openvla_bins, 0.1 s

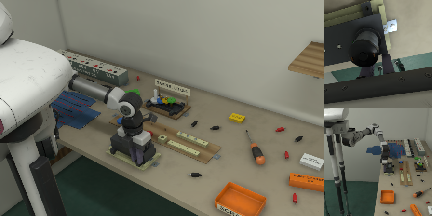R -87 178 1296, 7 84 54, 80 28 -54, 17. Camera 892, -6 -84 -55

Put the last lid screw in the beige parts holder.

128 128 128 128 128 128 32
